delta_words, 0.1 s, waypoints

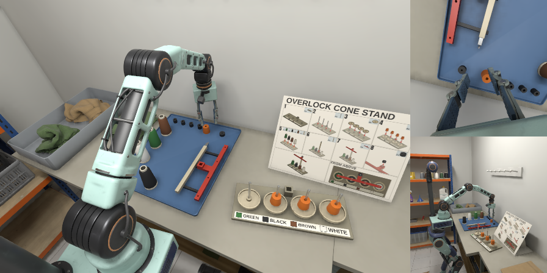R -55 651 800, 0 100 -1, -100 0 -9, 49. Base. Camera 757, -8 68 73, 99 11 0

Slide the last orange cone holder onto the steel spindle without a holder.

R left 20 down 24 away 36 ccw 3 B500500500
